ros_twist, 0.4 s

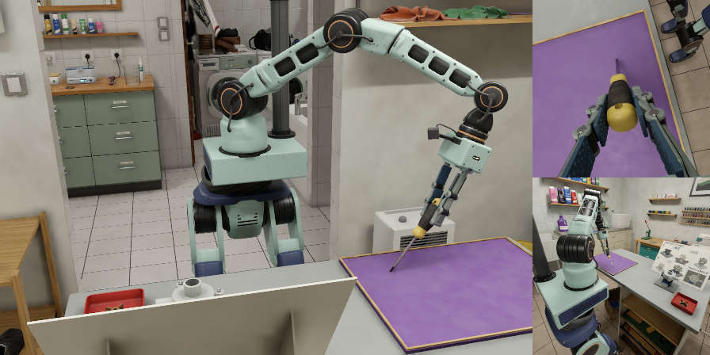R 458 356 147, 0 -39 -92, -100 1 0, 31. Base. Camera 1452 -252 636, -92 20 -34, 22 97 -2

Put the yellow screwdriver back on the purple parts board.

twist: {linear: {x: -0.001, y: 0.080, z: -0.100}, angular: {x: 0.32, y: 0.00, z: 0.00}}
gripper: {position: 0.000}
cmd_vel: {linear: {x: 0.000, y: 0.000}, angular: {z: 0.000}}
